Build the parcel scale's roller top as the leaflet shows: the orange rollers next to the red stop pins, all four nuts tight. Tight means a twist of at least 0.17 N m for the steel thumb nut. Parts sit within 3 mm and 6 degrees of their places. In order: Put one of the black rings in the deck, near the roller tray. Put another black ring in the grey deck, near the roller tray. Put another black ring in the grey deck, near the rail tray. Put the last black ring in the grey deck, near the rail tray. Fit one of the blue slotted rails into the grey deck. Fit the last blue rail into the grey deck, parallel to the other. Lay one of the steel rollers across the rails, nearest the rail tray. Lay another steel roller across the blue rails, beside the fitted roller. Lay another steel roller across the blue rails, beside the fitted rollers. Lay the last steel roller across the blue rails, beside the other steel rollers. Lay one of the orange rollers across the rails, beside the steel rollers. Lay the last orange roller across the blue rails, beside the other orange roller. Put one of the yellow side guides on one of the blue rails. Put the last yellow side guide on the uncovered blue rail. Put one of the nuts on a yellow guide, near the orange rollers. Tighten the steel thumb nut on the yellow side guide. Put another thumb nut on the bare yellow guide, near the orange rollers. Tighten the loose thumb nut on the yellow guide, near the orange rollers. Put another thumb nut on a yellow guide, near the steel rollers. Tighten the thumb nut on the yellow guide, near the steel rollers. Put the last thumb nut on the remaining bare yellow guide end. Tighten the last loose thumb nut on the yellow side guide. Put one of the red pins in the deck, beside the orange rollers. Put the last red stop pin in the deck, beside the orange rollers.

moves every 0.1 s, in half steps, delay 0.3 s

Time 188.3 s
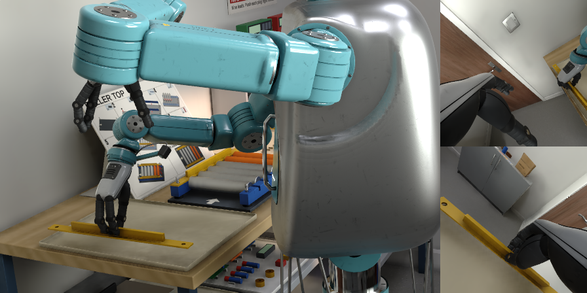C515 R438637618499600500453500412003t515541624i521558625m504559625e512602666 L452572570500600500599500485096t515512623i521394624m504394625e466528493

R578486579
R580498582e584498561
R580500582
R580502582
R575502579500502497500
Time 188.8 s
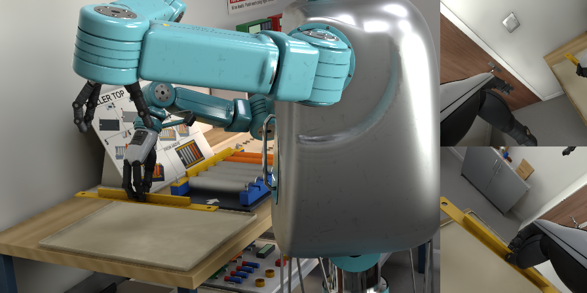C515 R453626635499600500453500412003t515541624i521558625m504559625e523599681 L452572570500600500599500485096t515512623i521394624m504394625e466528493

R565502569500506497500
R554500557499512498500
R546500548500520500500
R542500541502526499500
R539500541502532499500e570482507
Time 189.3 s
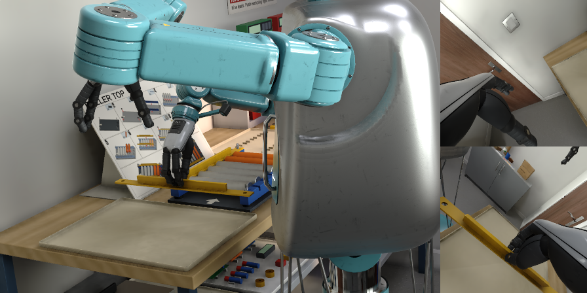C515 R472626654500600500450500413003t515541624i521558625m504559625e546594695 L452572570500600500599500485096t515512623i521394624m504394625e466528493

R539500541500536500500
R540500540500540500500
R540500540500540500500
R539500541502540499500
R540500543500540497500
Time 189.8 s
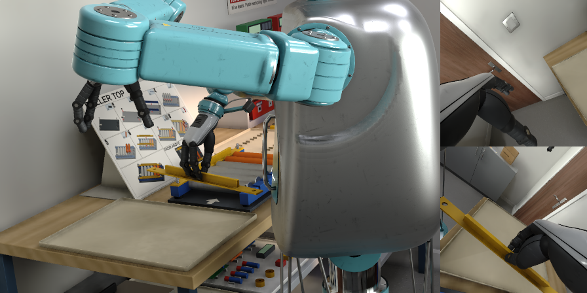C515 R483626665499600500428499430003t515541624i521558625m504559625e566588699 L452572570500600500599500485096t515512623i521394624m504394625e466528493

R540498543499540498500
R542500541500540500500
R542500541502540499500
R542500541502540499500
R539498541502540499500
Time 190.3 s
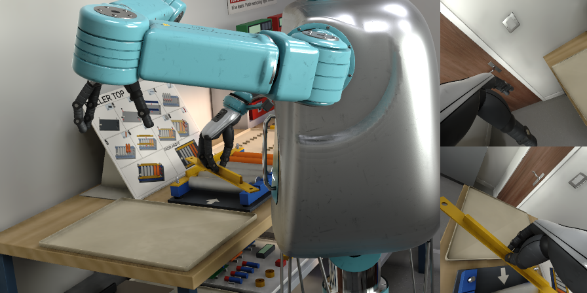C515 R494626676500600499408499461003t515541624i521558625m504559625e584589692 L452572570500600500599500485096t515512623i521394624m504394625e466528493

R539500541500540500500
R540500540500540500500
R542500541500540500500
R542500541502540499500
R539500541502540499500
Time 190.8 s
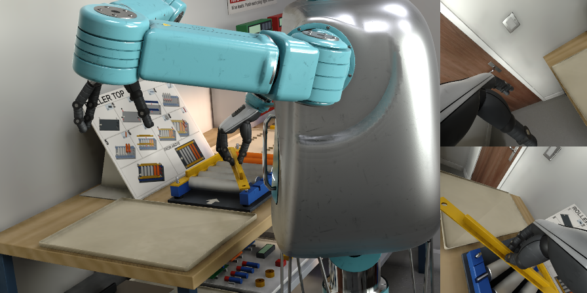C515 R505626688500600499400500501003t515541624i521558625m504559625e599592677 L452572570500600500599500485096t515512623i521394624m504394625e466528493

R539498541500538500500
R537498539500534500500
R537500539502530499500
R539500541502524499500e509504476
R543502543500518500500
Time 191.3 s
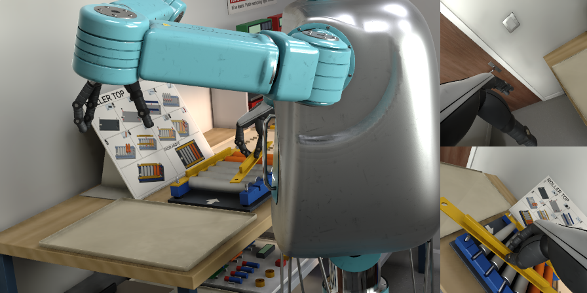C515 R515626698499600500405500532003t515541624i521558625m504559625e604593668 L452572570500600500599500485096t515512623i521394624m504394625e466528493

R542504541500510500500
R535506536
R522504526
R511502512
hold
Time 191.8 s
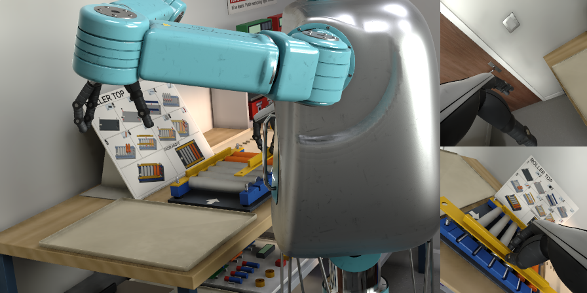C515 R525627709500600500412500548003t515541624i521558625m504559625e607593662 L452572570500600500599500485096t515512623i521394624m504394625e466528493

hold
hold
R502504496502504503500
R504508495504508505500t501513495m500495498
hold
R502500499501502502500
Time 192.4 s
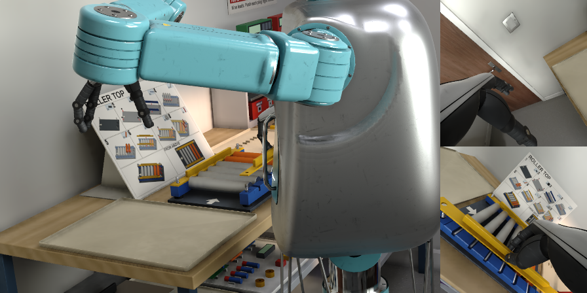C515 R528628711500600500412500548003t515541624i521558625m504559625e608592661 L452572570500600500599500485096t515512623i521394624m504394625e466528493

hold
hold
hold
R502508499
R503516500501500502500
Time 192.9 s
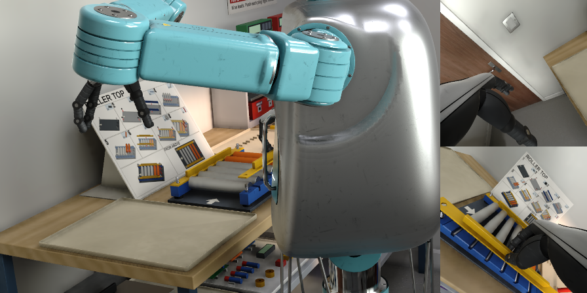C515 R528629711497600502414497551003t515541624i521558625m504559625e609593658 L452572570500600500599500485096t515512623i521394624m504394625e466528493

R503520500
R500516500
R500512500
R501508502
R500506500
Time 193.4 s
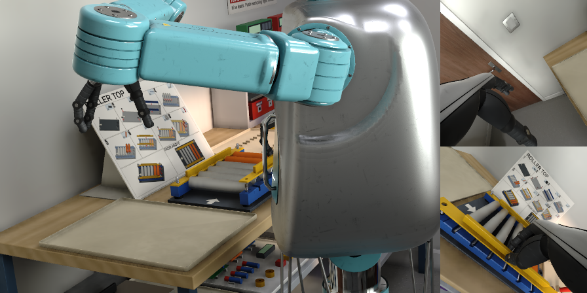C515 R528633711497600502414496551003t515541624i521558625m504559625e609594656 L452572570500600500599500485096t515512623i521394624m504394625e466528493

R500506500
R500508500
R500510500
R502510499
hold
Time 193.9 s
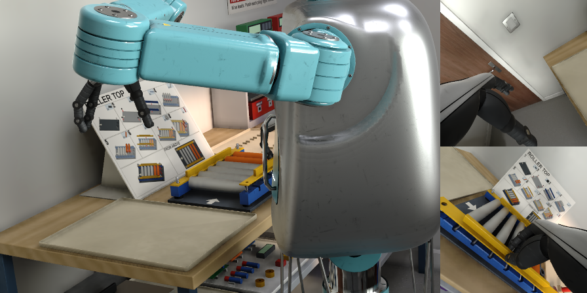C515 R528634711496600503414496551003t514540624i521558625m504559624e608594656 L452572570500600500599500485096t515512623i521394624m504394625e466528493

hold
R500502500
R500496500
R499494498
R498496497500498500500
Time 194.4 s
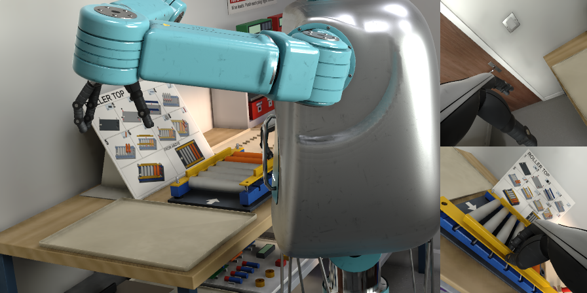C515 R529634711496600503414496551003t514540624i521558625m504559624e608594656 L452572570500600500599500485096t515512623i521394624m504394625e466528493

R499500498
R500506500
R500506500
R500506500
R500506500
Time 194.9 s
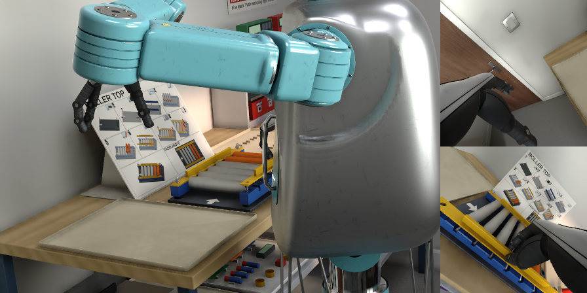C515 R528634711497600502413496550003t514540624i521558625m504559625e608594656 L452572570500600500599500485096t515512623i521394624m504394625e466528493

R500506500
hold
hold
hold
R499500498
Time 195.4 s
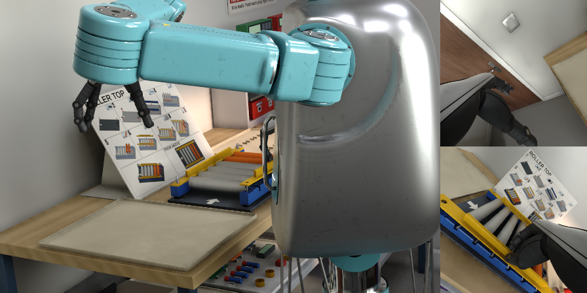C515 R528636711497600502413496550003t514540624i521558625m504559625e608595655 L452572570500600500599500485096t515512623i521394624m504394625e466528493

hold
R497500500
R497502500502502499500
hold
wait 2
R502500499500498500500
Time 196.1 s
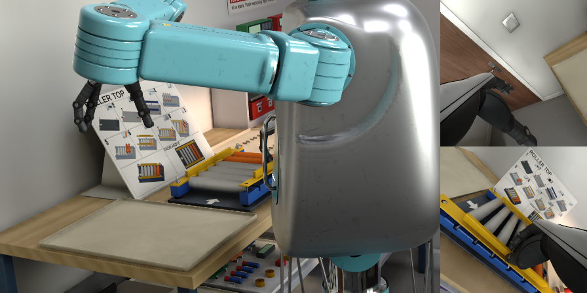C515 R528636711497600503414496551003t514540624i521558625m504559625e608595655 L452572570500600500599500485096t515512623i521394624m504394625e466528493

R502500499502498499500
R503500498503498500500
hold
R502502499
R500502500502500499500
R497502500
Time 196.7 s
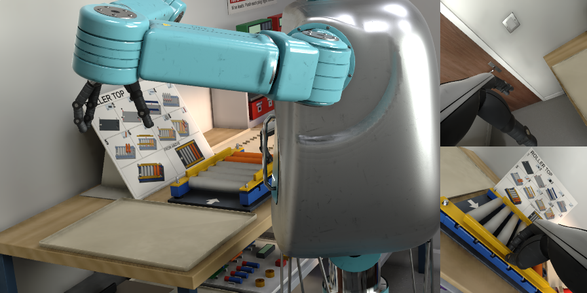C515 R528636710497600504413495550003t514540624i521558625m504559625e608595654 L452572570500600500599500485096t515512623i521394624m504394625e466528493

R497502500502500499500
R500502500502500499500
hold
hold
R500506500
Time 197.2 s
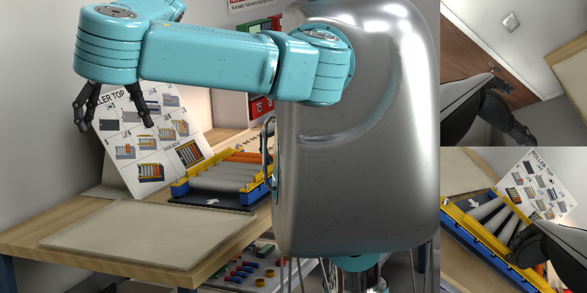C515 R528637710498600505413495550003t514540624i521558625m504559625e608595654 L452572570500600500599500485096t515512623i521394624m504394625e466528493

R500512500
R500510500
hold
hold
Rt501506498i500495499m500497499
Rt500499500i500499500m500499500
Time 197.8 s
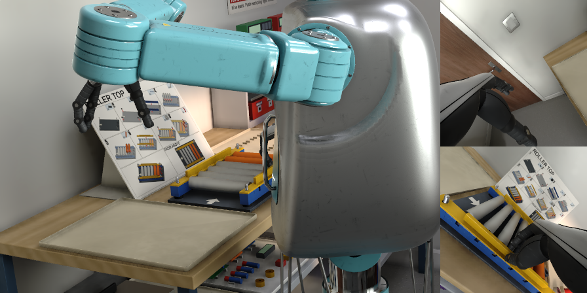C515 R528639710498600506413495550003t514540624i521558625m504559625e608596654 L452572570500600500599500485096t515512623i521394624m504394625e466528493

Ri500501500m500501500
Rt500499500i500502500m500502500
R500502500t500498500i500502500m500503500
Rt500498500i500503500m500503500
Rt500489500i500508500m500508500
Rt501486500i500511500m500511500
Rt501488500i500508500m500508500
Rm500503500
hold
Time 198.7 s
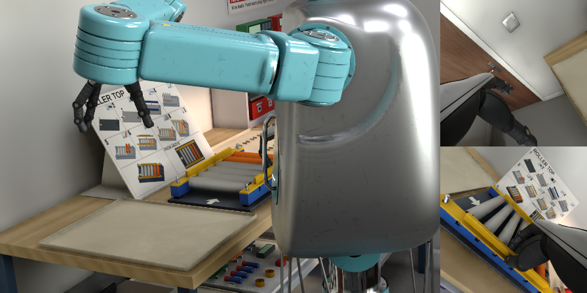C515 R528639710498600505413496550014t514535624i521564625m504565625e607596654 L452572570500600500599500485096t515512623i521394624m504394625e466528493

hold
R500492500
R500476500
R500458507496500498500
R500448520493498498500
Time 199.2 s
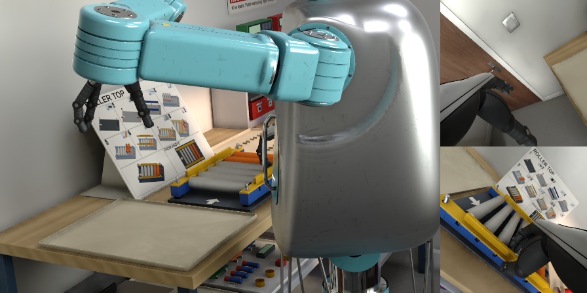C515 R528639710498600505413496550034t515523624i521571626m504572625e607596654 L452572570500600500599500485096t515512623i521394624m504394625e466528493

R498454534492496496500
R499472548493498498500
R500486543
R499494521
hold
